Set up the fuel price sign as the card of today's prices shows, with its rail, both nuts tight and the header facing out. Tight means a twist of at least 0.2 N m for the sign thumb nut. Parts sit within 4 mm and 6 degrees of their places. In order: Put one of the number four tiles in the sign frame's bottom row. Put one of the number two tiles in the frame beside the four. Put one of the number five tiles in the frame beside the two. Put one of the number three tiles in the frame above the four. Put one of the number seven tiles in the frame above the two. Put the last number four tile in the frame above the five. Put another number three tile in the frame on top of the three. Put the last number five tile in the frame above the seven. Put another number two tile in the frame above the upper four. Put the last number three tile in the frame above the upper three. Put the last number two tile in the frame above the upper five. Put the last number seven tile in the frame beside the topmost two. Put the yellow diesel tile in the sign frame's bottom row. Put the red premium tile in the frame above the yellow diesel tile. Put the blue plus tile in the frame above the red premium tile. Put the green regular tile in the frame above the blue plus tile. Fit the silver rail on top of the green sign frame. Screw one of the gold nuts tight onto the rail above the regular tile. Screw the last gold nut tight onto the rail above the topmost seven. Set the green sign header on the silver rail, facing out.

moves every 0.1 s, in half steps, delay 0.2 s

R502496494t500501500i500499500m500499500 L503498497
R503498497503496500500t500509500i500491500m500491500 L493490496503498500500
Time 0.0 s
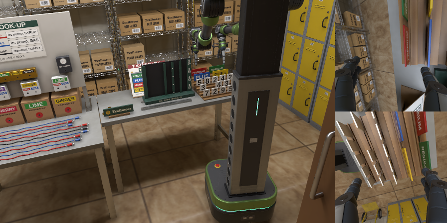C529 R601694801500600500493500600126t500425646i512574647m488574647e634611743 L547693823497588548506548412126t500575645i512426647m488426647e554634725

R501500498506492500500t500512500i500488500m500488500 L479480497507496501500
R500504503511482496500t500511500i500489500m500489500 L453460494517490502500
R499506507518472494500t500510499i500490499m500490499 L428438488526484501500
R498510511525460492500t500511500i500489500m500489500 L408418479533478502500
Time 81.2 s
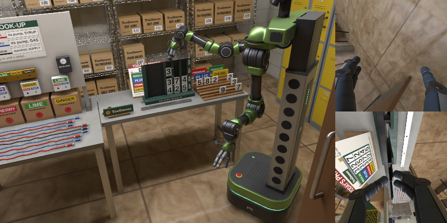C529 R490672761460590482534496406013t500484645i512514647m488513647e597653733 L561768557462581455552559562126t500575645i512426647m488426647e628722637

R547458562
R572484594496504499500m500501500
R591514612496504499500
R602542614496504499500
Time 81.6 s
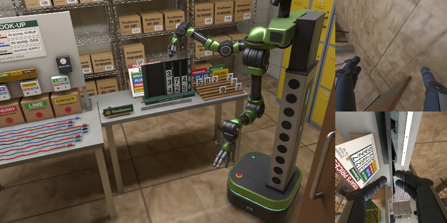C529 R494666767460590482533496406017t500482645i512517647m488516647e597650735 L561768557462581455552559562126t500575645i512426647m488426647e628722637

R609560609494502500500
R612574596494502500500
R614586585494500500500
R614600567496500499500
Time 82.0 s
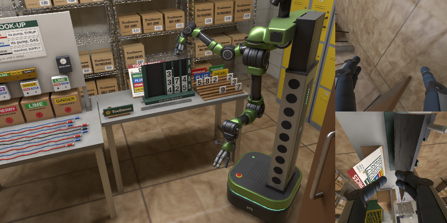C529 R509672785460589480531493405018t500482645i512517647m488517647e604662746 L561768557462581455552559562126t500575645i512426647m488426647e628722637

R614608548
R612616520
R612618496501500498500
R610618470503500500500
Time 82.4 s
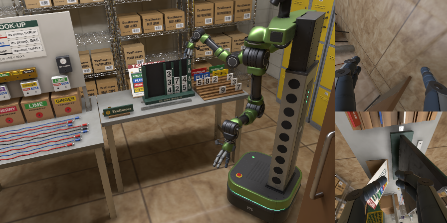C529 R527688796460589479531491405018t500482645i512517647m488517647e616679751 L562767557462581455552559562126t500575645i512426647m488426647e628722637

R606616454506500500500
R595612445506500500500
R582604447506500500500
R558588457
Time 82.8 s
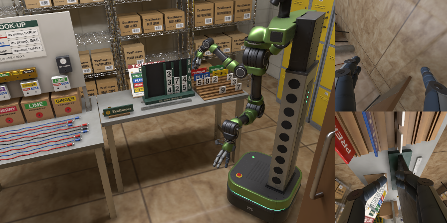C529 R545708792459589481530493405018t500482645i512517647m488517647e632699746 L562767557462581455552559562126t500575645i512426647m488426647e628722637

R536570473503498500500
R517544486
hold
hold
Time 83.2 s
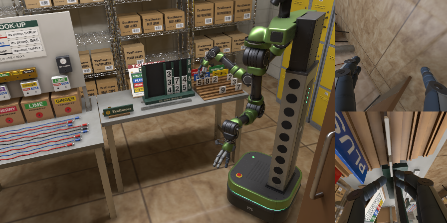C529 R554723786460590482531495405018t500482645i512517647m488517647e646711736 L562767557462581455552559562126t500575645i512426647m488426647e628722637

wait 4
R500498500
hold
hold
hold
R500512500
R500528500
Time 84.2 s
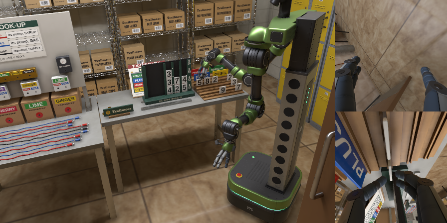C529 R554724786460590482531495405018t500482645i512517647m488517647e646712735 L562767557462581455552559562126t500575645i512426647m488426647e628722637

R500546500
R503552500t500504500i500495500m500495500
R503544500
R503530500t500505500i500494500m500495500
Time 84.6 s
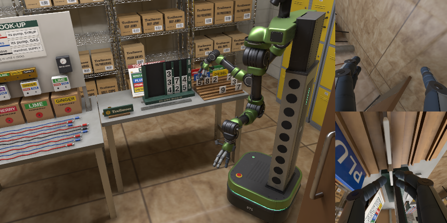C529 R554728786460590482531495405018t500482645i512517647m488517647e647712735 L562767557462581455552559562126t500575645i512426647m488426647e628722637

R501514498t500505500i500494500m500494500
Rt500505500i500494500m500494500
Rt500505500i500494500m500494500
Rt500501500i500498499m500497499
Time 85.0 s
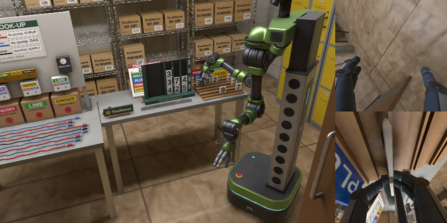C529 R554733786460590482531495405005t500488645i512510647m488511647e649713734 L562767557462581455552559562126t500575645i512426647m488426647e628722637

Rt500503498i500497498m500497498
R503500500t500507496i500494497m500495497
Rt500509496i500493497m500494497
hold
hold
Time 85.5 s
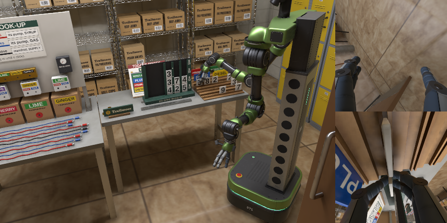C529 R554734786460590482531495405002t500489645i512509647m488508647e649713734 L562768557462581455552559562126t500575645i512426647m488426647e628722637

R503500500
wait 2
R503480500
R500458500
R491420508499502502500
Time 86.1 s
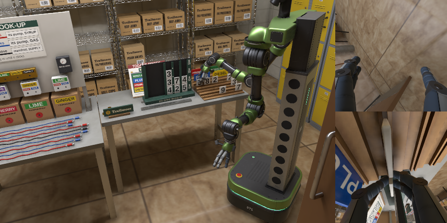C529 R554734786460590482531495405001t500490645i512508647m488508646e649713734 L562767557462581455552559562126t500575645i512426647m488426647e628722637

R476394516496502505500
R451376532495502509500
R431370546494500513500
R416368552494500513500
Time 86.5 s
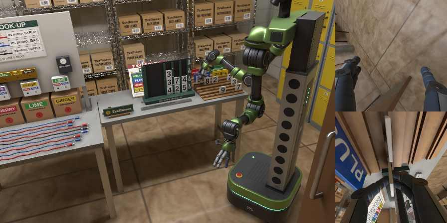C529 R553724787459589482531495405001t500490645i512508647m488508646e645711736 L562767557462581455552559562126t500575645i512426647m488426647e628722637

R411364548495500512500
R414356532499500510500
R419350515503502505500
R426346491509502502500
